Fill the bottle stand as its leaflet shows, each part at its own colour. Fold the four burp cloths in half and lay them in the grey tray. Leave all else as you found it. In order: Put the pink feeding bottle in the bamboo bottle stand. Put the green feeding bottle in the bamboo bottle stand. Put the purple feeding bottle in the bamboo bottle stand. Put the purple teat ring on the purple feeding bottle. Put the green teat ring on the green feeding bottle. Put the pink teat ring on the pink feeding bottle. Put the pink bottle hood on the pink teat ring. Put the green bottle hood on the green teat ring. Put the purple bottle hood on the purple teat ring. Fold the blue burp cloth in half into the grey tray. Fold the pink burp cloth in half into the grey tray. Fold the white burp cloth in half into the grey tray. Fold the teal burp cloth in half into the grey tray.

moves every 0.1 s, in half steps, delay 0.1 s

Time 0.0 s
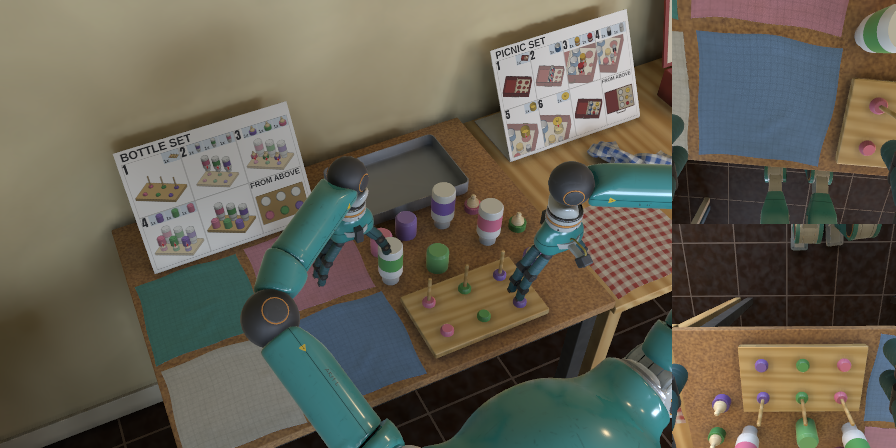C547 R583782476499600500410499456126t500425646i512574647m488574647e657732467 L492795498500600500589500545126t500575645i512426647m488426647e462749431

hold
B505500500
B518500500
B534500500
B544500500
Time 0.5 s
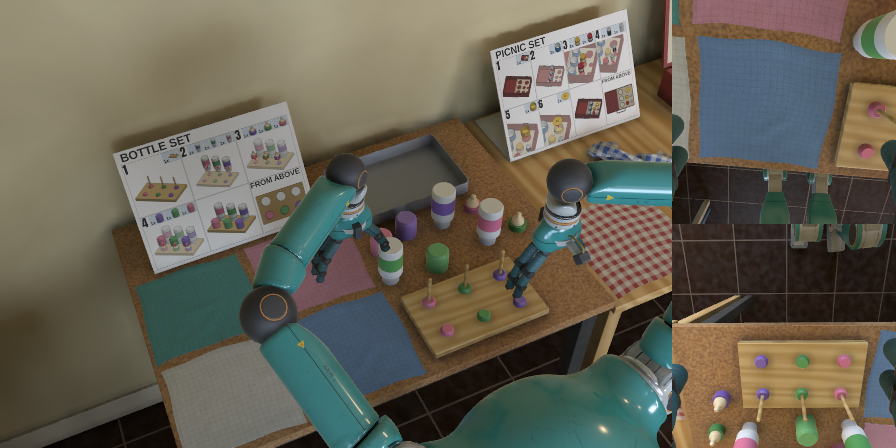C547 R581782479499600501410499456126t500425646i512574647m488574647e656732470 L491794501500600501589500545126t500575645i512426647m488426647e460748434

B543500500
B533500500
B516500500
hold
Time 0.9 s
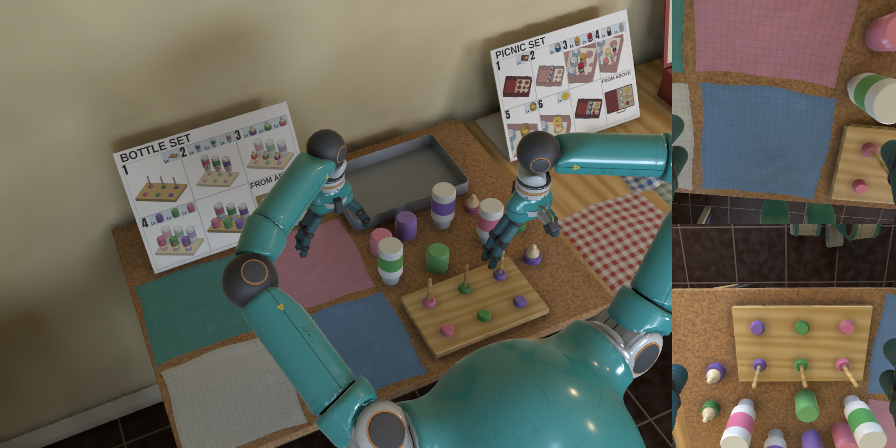C547 R573782497499600500410499456126t500425646i512574647m488574647e648732485 L482795518500600500589500545126t500575645i512426647m488426647e453749449

hold
hold
hold
hold
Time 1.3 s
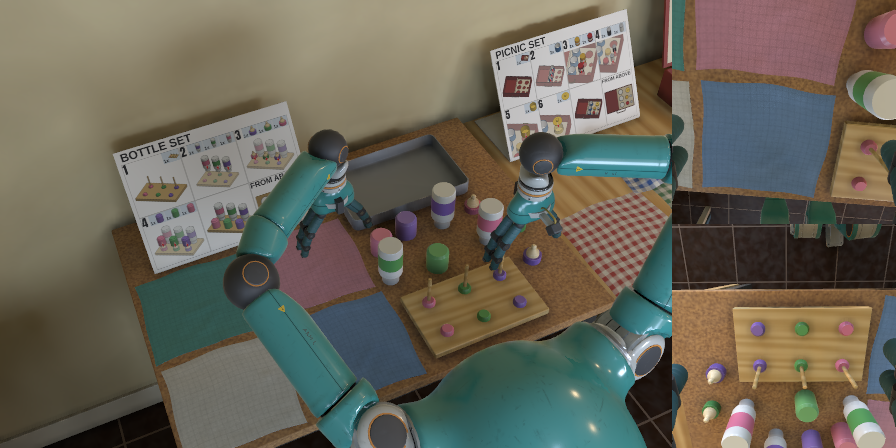C547 R574782495499600500410499456126t500425646i512574647m488574647e648732486 L483795517500600501589500545126t500575645i512426647m488426647e452748450

hold
hold
hold
R502500504
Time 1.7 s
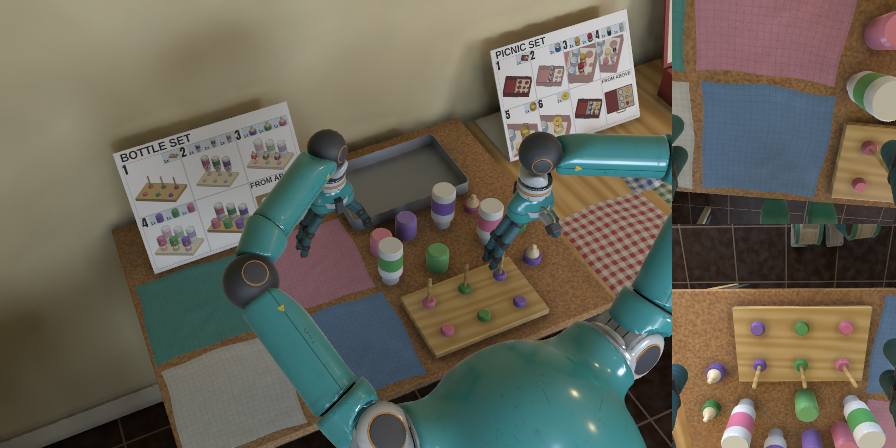C547 R574782495499600500410499456126t500425646i512574647m488574647e648732486 L483795517500600500589500545126t500575645i512426647m488426647e452749450

R504498507501500502500
R506494512502500504500
R510490520503500505500e515506494
R514488527502502508500e520506490
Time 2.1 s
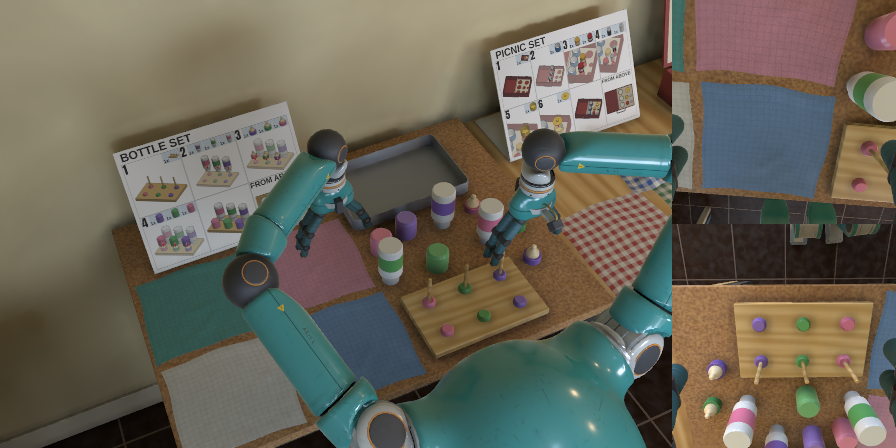C547 R575781497497600501410498456126t500425646i512574647m488574647e649733486 L483795517500600500589500545126t500575645i512426647m488426647e452749450

R518488531502502508500e525510492
R523488536503500510500e526516493
R525486539503500510500e529520494
R529486543504500512500e530524498
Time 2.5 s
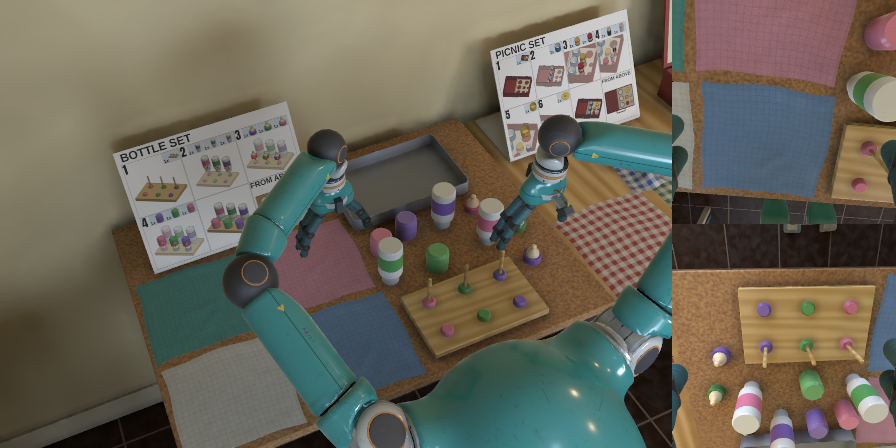C547 R579778505490599503410492457126t500425646i512574647m488574647e655735484 L483795517500600500589500545126t500575645i512426647m488426647e452748450

R533488546504500512500e533528499
R536490549505498513500e533532499
R537494551503496514500e532536501
R536498553502494513500e530538507
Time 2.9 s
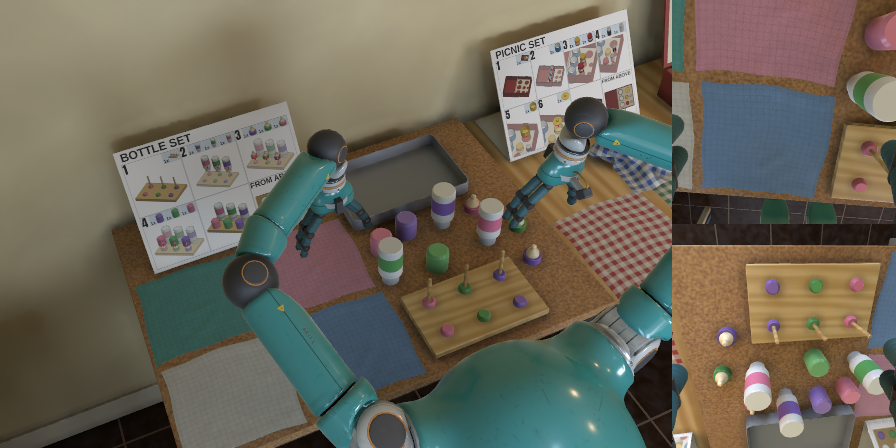C547 R586776515480598505412485455126t500425646i512574647m488574647e662742484 L483795517500600500589500545126t500575645i512426647m488426647e452749450

R536506553502494513500e526542511
R535512554502492513500e523546515
R529518552502488513500e517546520
R522522552501486511500e511546526
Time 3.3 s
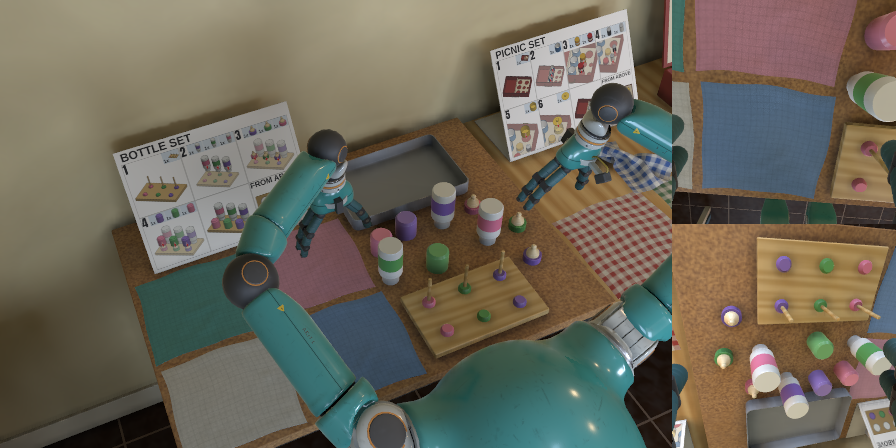C547 R594777527470595505417476450126t500425646i512574647m488574647e668751487 L483795517500600500589500545126t500575645i512426647m488426647e452749450

R516528553500484509500
R508536550499482507500
R500540547500478504500e493542535
R489540544502476504500e483534540
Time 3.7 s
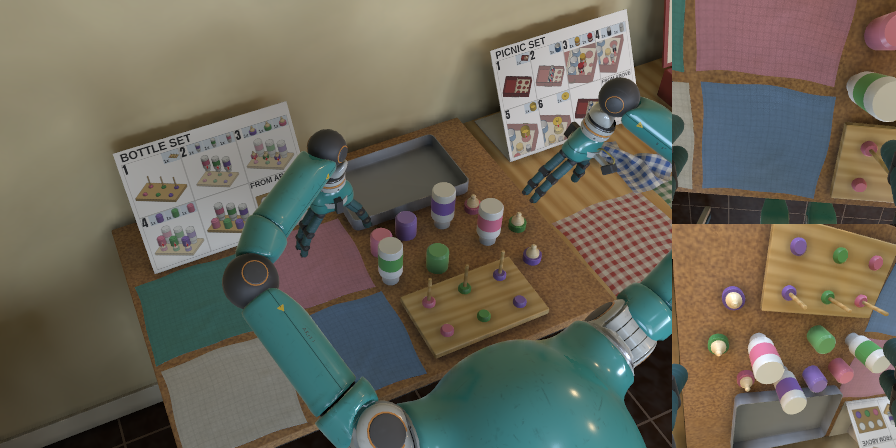C547 R597784538463593500426470440126t500425646i512574647m488574647e669762494 L483795517500600500589500545126t500575645i512426647m488426647e452749450

R479538542501474502500e475530544
R473542539502472499500e469526545
R468538534504470498500e464518543
R464536530504470495500e458512544
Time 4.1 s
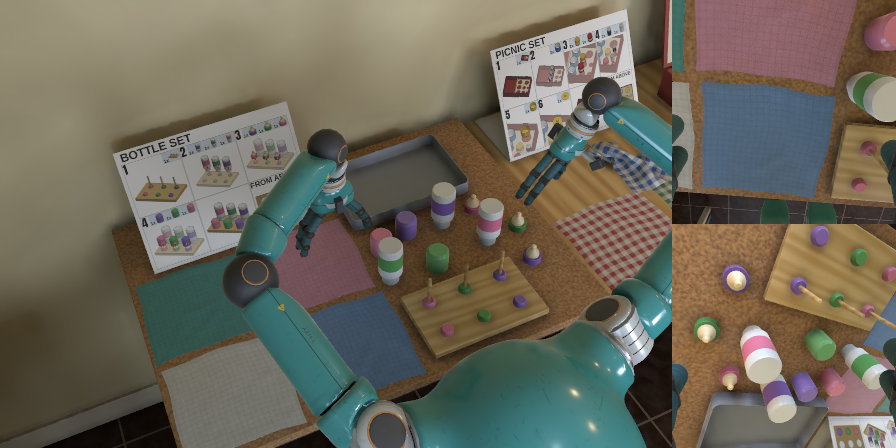C547 R592793547463593493440471426126t500425646i512574647m488574647e664769503 L483795517500600500589500545126t500575645i512426647m488426647e452748450

R461530529505472493500e454504542
R461526525506470490500e452496538
R461522520508470489500e454494533
R463516519510472488500e454486528
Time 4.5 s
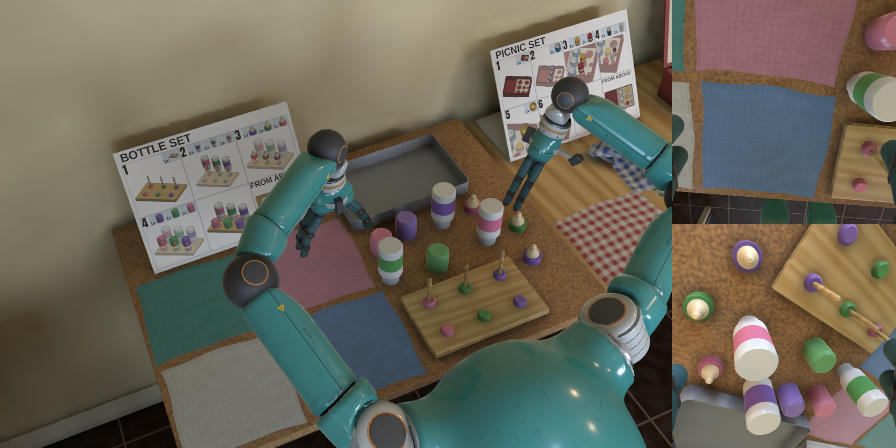C547 R584799553471595489457477413126t500425646i512574647m488574647e654770512 L483795517500600500589500545126t500575645i512426647m488426647e452749450

R464512518509474486500e454482524
R468506516509476486500e453478522
R472504515511476486500e457480517
R475500513511478486500e460478514
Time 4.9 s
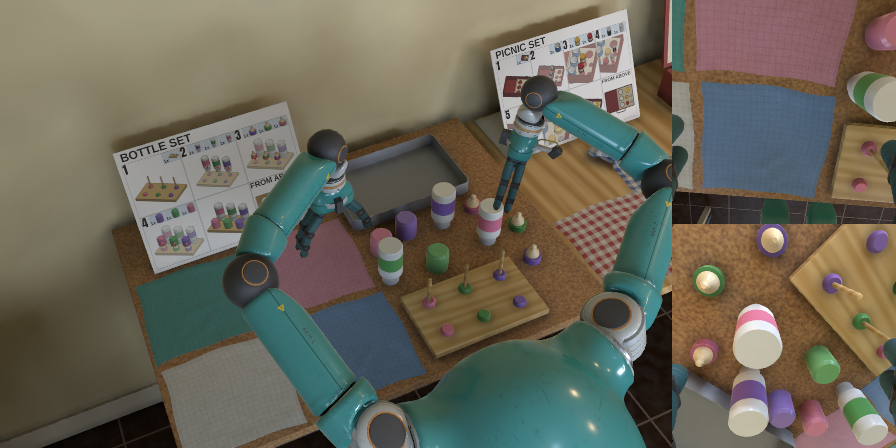C547 R577801557483598491474486404126t500425646i512574647m488574647e644767518 L483795517500600500589500545126t500575645i512426647m488426647e452749450

R481498512509482486500e466476508
R484494513510484488500e471472504
R488494511508486489500e473480505
R488492508506488490500e477484503
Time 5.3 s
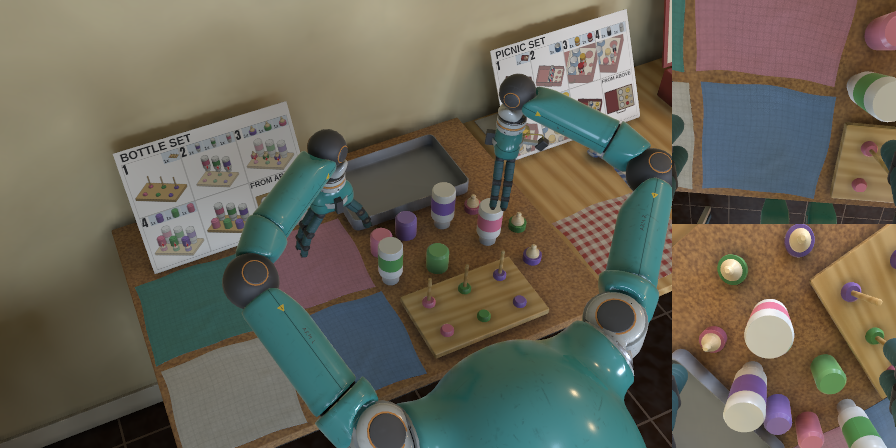C547 R573801560494600496487495401126t500425646i512574647m488574647e636761520 L483795517500600500589500545126t500575645i512426647m488426647e452749450

R492494506505490493500e484482499
R496494505505494493500
R497494504504496495500
hold
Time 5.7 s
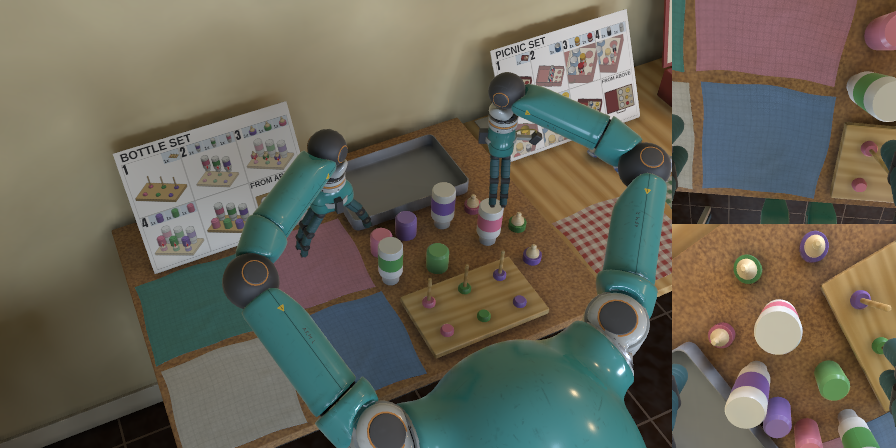C547 R571800561500600500493500400126t500425646i512574647m488574647e632758520 L483795517500600500589500545126t500575645i512426647m488426647e452749450

hold
R500508500t500502500i500498500m500498500 L496502493499492498500
R498516501t500511500i500489500m500489500 L494504485498484496500
R499520503t500512500i500488500m500488500 L492506480497478495500
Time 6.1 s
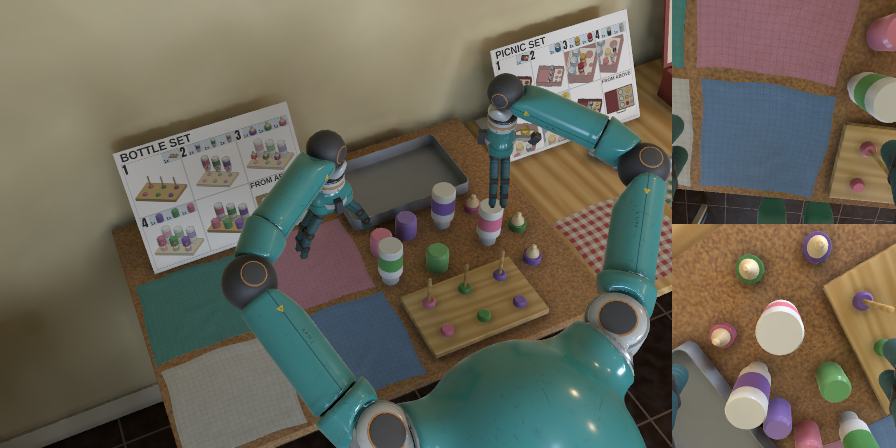C547 R571801561500600500493500400126t500427646i512572647m488572647e632758520 L482795516501600500587499549126t500575645i512426647m488426647e452749449

R499522503t500510499i500489499m500489499 L490506476499472494500
R499526503t500507499i500490499m500490499 L488506472499470494500
R499528503t500506500i500489500m500489500 L487508471496468493500
R499530503t500506500i500489500m500489500 L487508471496468493500
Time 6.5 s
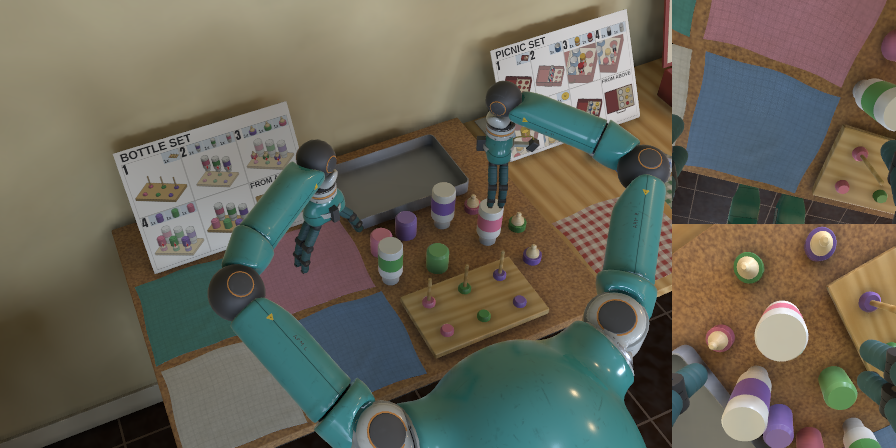C547 R571806562500600500493500400099t500440645i512556646m488556646e632760521 L480796510506600500575496566126t500575645i512426647m488426647e447749445

R499532503t500506500i500494500m500494500 L487506471496468493500
R499530503t500508500i500496500m500496500 L487506471498468492500
R499530503t500502500i500499500m500499500 L487508471499468494500
R498528501t500506501i500491500m500491500 L487506471497468495500
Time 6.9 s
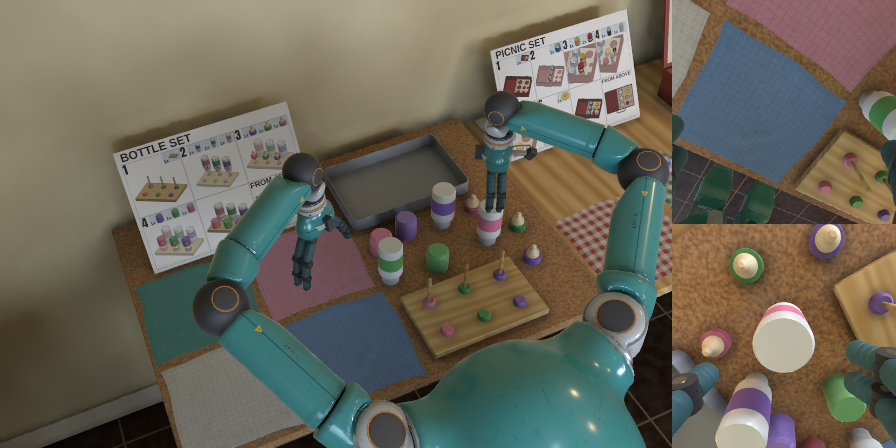C547 R571813562500600500493500400083t500448646i512548647m488548647e633762522 L477798504511599500557494582126t500575645i512426647m488426647e441750438

R500526500t500501500i500499500m500499500 L489506470496468493500
R500526500t500505500i500496500m500496500 L489508470496468493500e480498461
R500526500t500502499i500503500m500503500 L487508471496468493500
R500524500 L487506471498468492500
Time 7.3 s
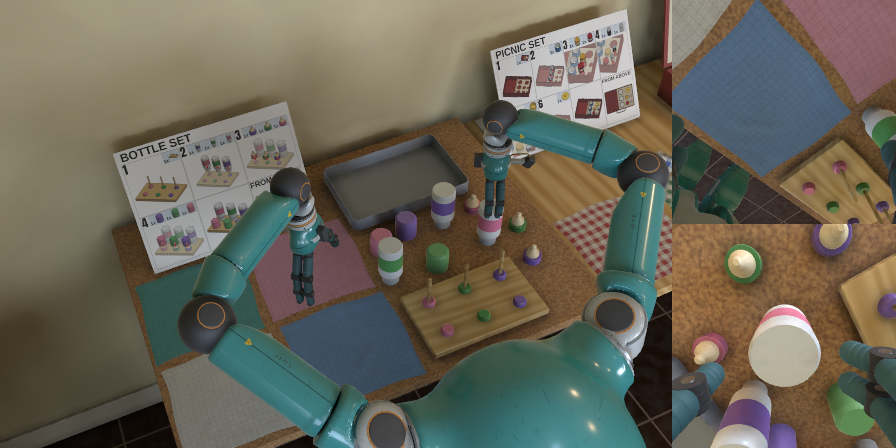C547 R571818562500600500493500400076t500451646i512544647m488544647e633765522 L475800497516599501534493594126t500575645i512426647m488426647e436750430

R500524500 L487508471498468492500
R500520500 L486506469496468493500
R500518500 L487506471496468493500
R500518500 L489508470497468495500
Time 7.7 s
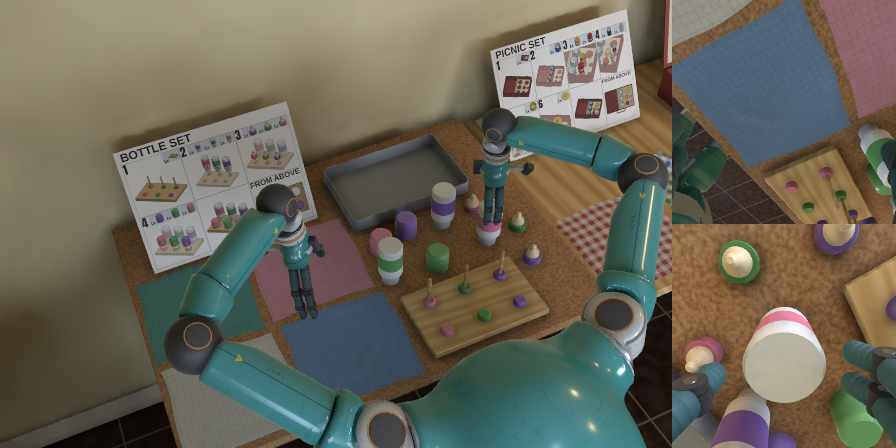C547 R571823562500600500493500400077t500452645i512547647m488547647e634766522 L472801491521598504510494599126t500575645i512426647m488426647e432751421

R500518500 L489508470497468495500
R500516500 L487506471496468493500
R500514500 L487506471498468492500
R500514500e498500501 L487508471498470492500
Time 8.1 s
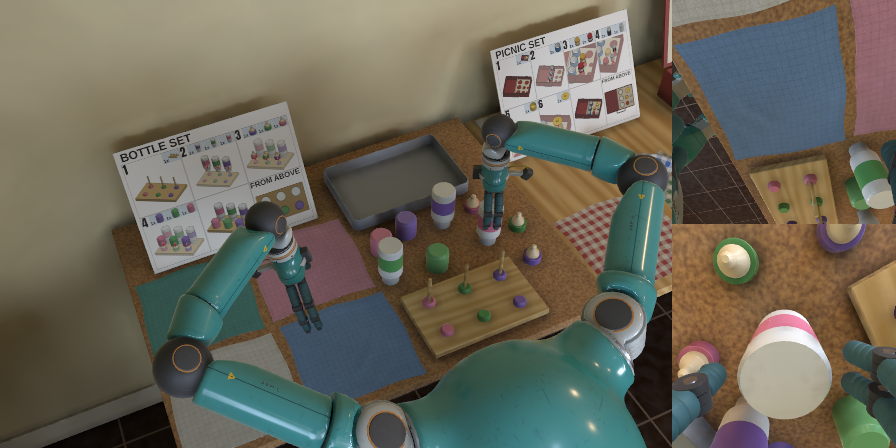C547 R571827562500600500493500400077t500452645i512547647m488547647e634768523 L470803484525597508485496599126t500575645i512426647m488426647e429753412

R500512500e499494498 L488508472497472495500
R500508500 L490506476497474495500e496502462
R500508500 L491504478497476495500
R500506500 L494502483498480496500
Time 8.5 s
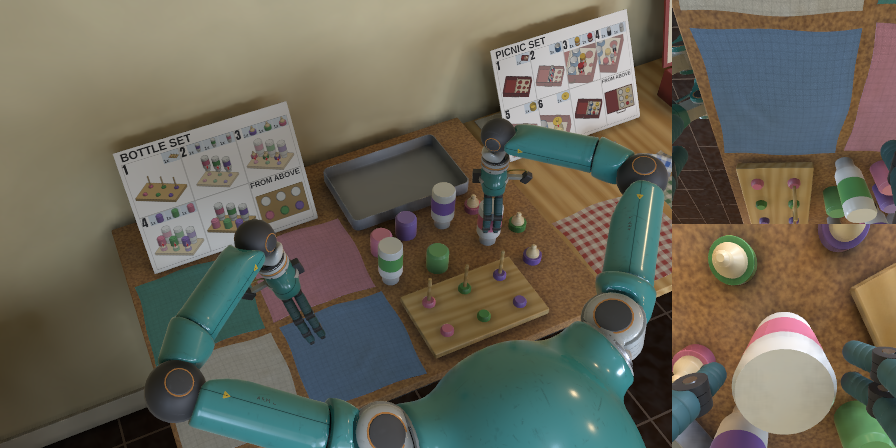C547 R571829563500600500493500400077t500452645i512547647m488547647e634767523 L467804479527596512464498593126t500575645i512426647m488426647e427754403

R500508500 L495504487498486496500
L496502493499492498500
R500502500
hold
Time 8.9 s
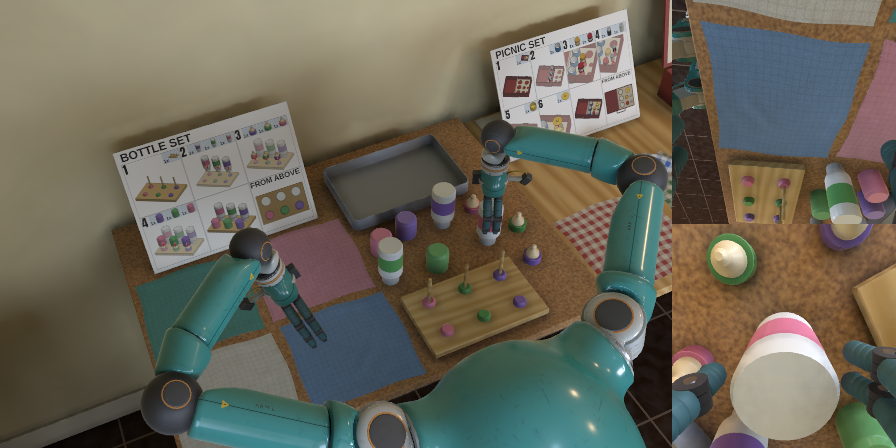C547 R571830563500600500493500400077t500452645i512547647m488547647e634768523 L466805476528595514455500590126t500575645i512426647m488426647e427755398

hold
Rt500504500i500496500m500496500
Rt500505500i500495500m500495500
Ri500495500m500495500
Rt500505500i500495500m500495500
Rt500505500i500495500m500495500
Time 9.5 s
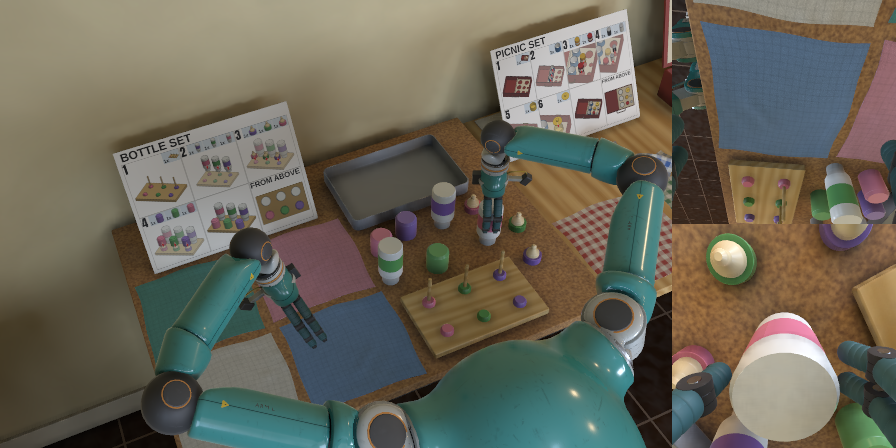C547 R571831562500600500493500400069t500456645i512543647m488543647e634768523 L466805476528595514456500590126t500575645i512426647m488426647e427755398

Rt500505500i500495500m500495500
Rt500505500i500495500m500495500
Rt500505500i500495500m500495500
Rt500505500i500495500m500495500
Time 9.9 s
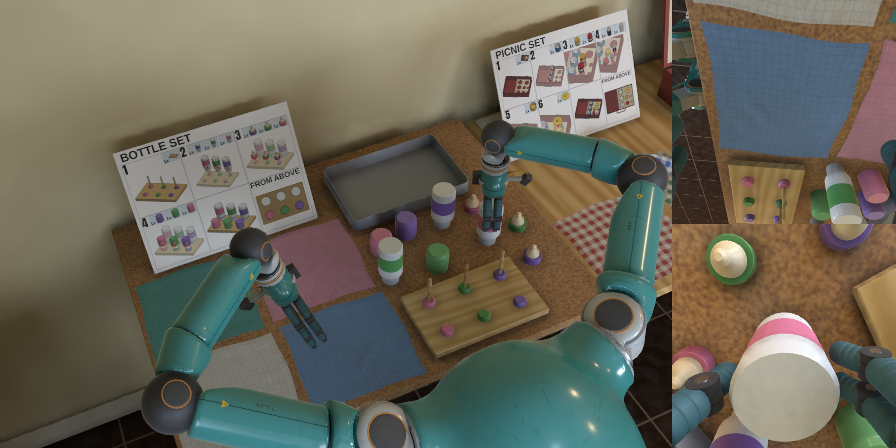C547 R571831562500600500493500400058t500462645i512537647m488537647e634768523 L466805476528595514456500590126t500575645i512426647m488426647e427755398

Rt500504500i500495500m500495500
Rt500505500i500495500m500495500
Rt500499500i500501500m500495500
Rt500504499i500496499m500497499
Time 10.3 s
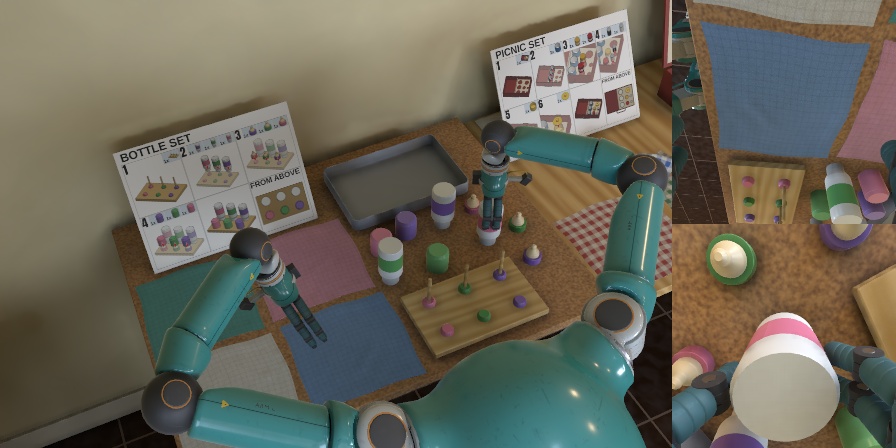C547 R571831562500600500493500400050t500466645i512534647m488532647e634768523 L466805476528595514456500590126t500575645i512426647m488426647e427755398

Rt500516496i500488497m500489497
Rt500527492i500480495m500482495
Rt500529490i500478494m500479494
Rt500529490i500477494m500478494
hold
Rt500528491
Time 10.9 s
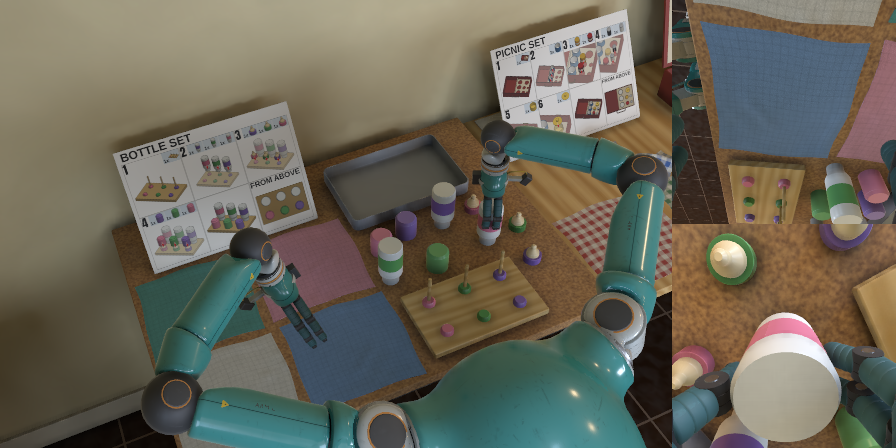C547 R571831562500600500493500400046t500468645i512533646m488530646e634768523 L466805476528595514456500590126t500575645i512426647m488426647e427755398

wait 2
R500480500
R500458500
R500436500
R500424500
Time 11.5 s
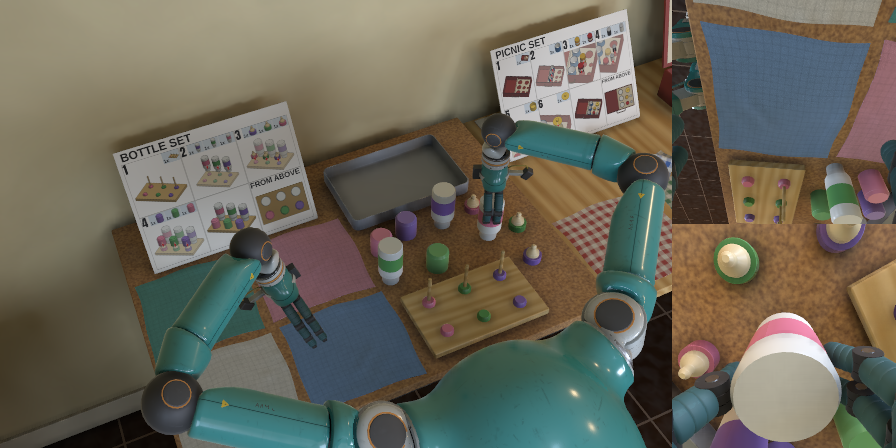C547 R571825562500600500493500400046t500468645i512533646m488530646e634766522 L466805476528595514456500590126t500575645i512426647m488426647e427755398

R499418498
R496420493
R485428479
R472440463
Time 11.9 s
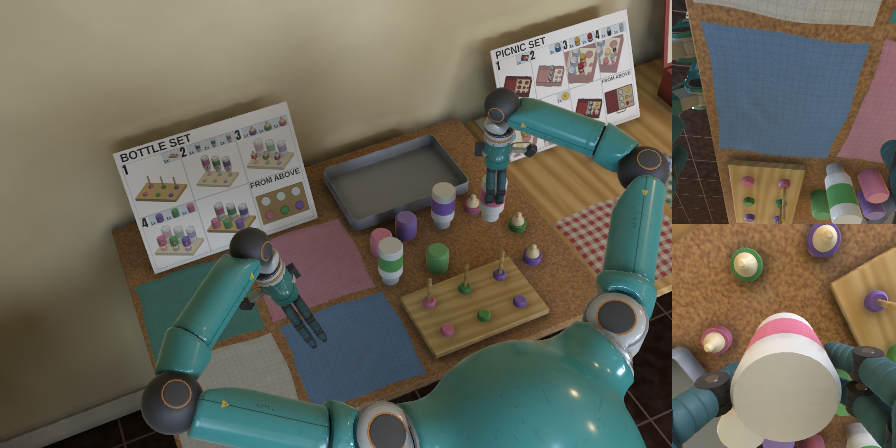C547 R570807561500600500493500400046t500468645i512533646m488530646e632761521 L466805476528595514456500590126t500575645i512426647m488426647e427755398

R460454449
R454466441
R451480435
R449490432
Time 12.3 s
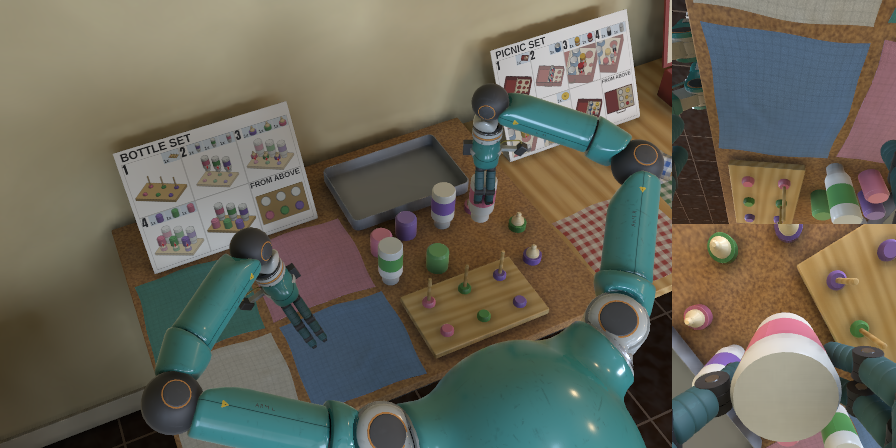C547 R561798550500600500493500400046t500468645i512533646m488530646e628756521 L466805476528595514456500590126t500575645i512426647m488426647e427755398

R448496430
R447500428e469482500
R446500431
R447502433500500500500
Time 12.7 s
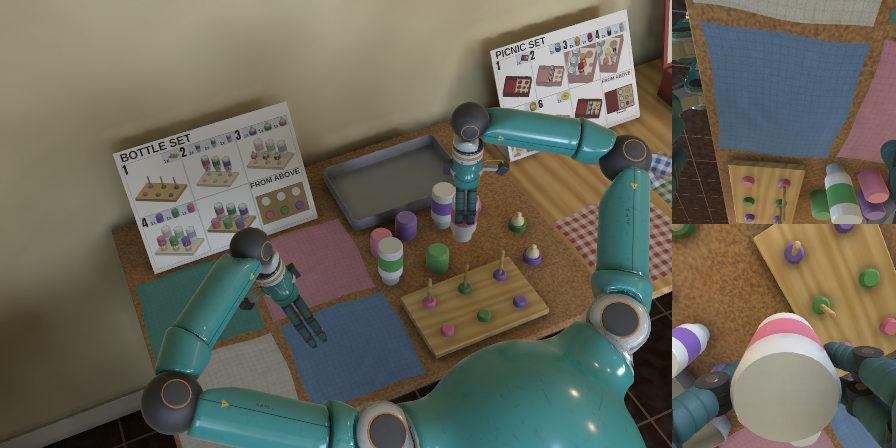C547 R549797534500600500493500400046t500468645i512533646m488530646e622753521 L466804476528595514456500590126t500575645i512426647m488426647e427755398

R450504433
R452506437
R457510443
R463510454
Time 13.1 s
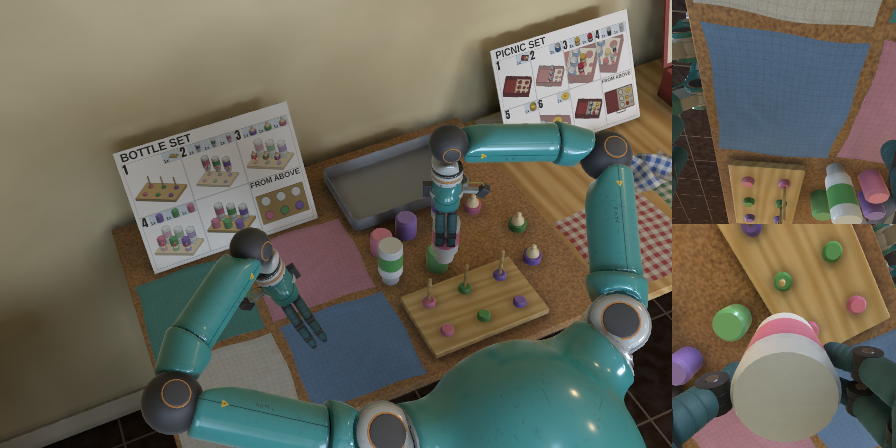C547 R538798520500600500493500400046t500468645i512533646m488530646e613751522 L466805476528595513456500590126t500575645i512426647m488426647e427755398

R469508462
R475506470
R487504484
R497502495
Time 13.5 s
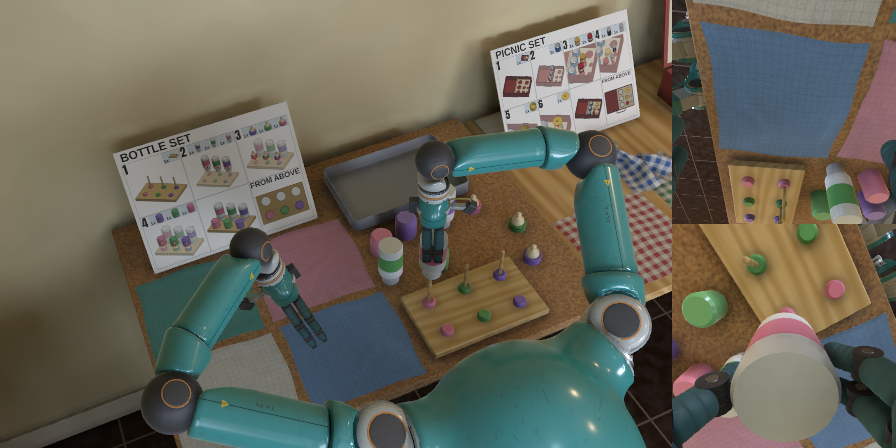C547 R532800512500600500493500400046t500468645i512533646m488530646e606750522 L466805476528595514456500590126t500575645i512426647m488426647e427755398

hold
hold
R500520500
R500542500
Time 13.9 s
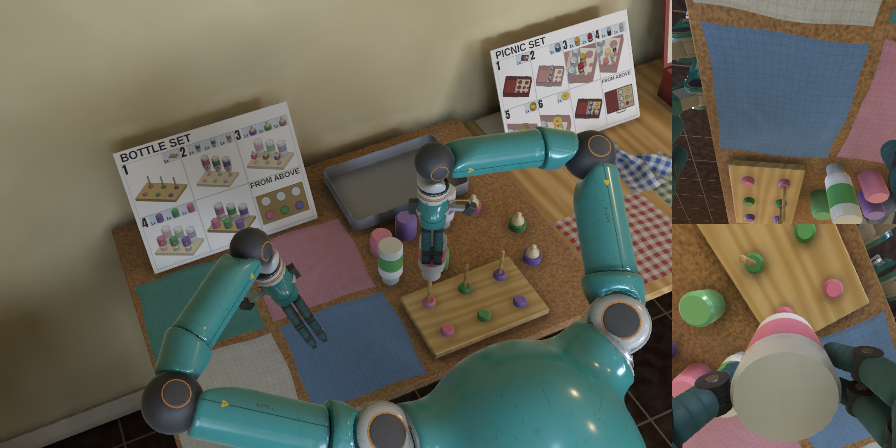C547 R532800512500600500493500400046t500468645i512533646m488530646e605750522 L467805476528595514456500590126t500575645i512426647m488426647e427755398

R500556500 L500500500
R501560502e502520508
R500558500e502520508
R500552500e497522508
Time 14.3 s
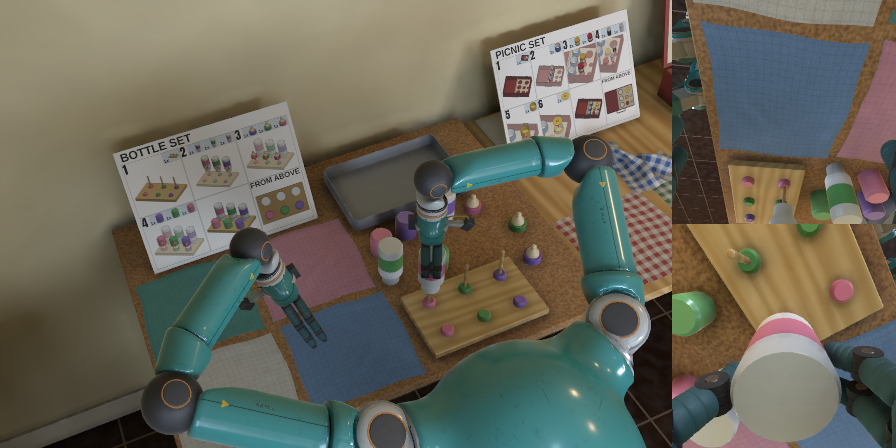C547 R532813512500600500493500400046t500468645i512533646m488530646e606755523 L466805476528595514456500590126t500575645i512426647m488426647e427755398

R500544500e501516506
R500540500
R500532500
R500524500
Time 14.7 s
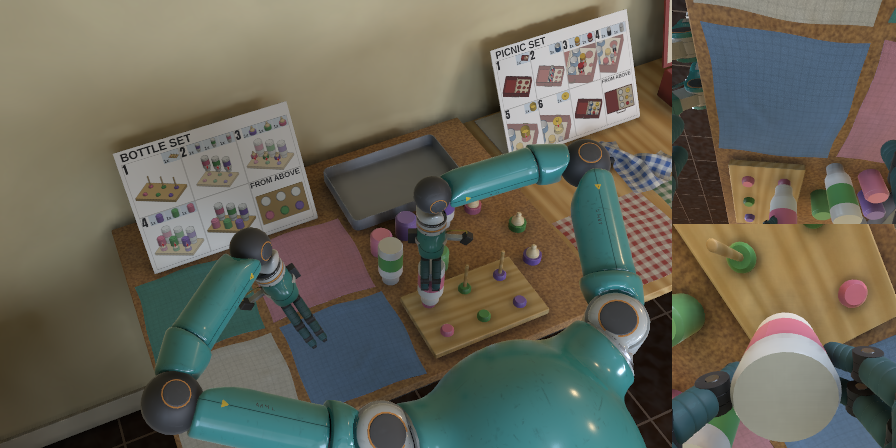C547 R532823512500600500493500400046t500468645i512533646m488530646e605759525 L466804476528595514456500590126t500575645i512426647m488426647e427755398

R500518500
R500512500
R500506500
hold
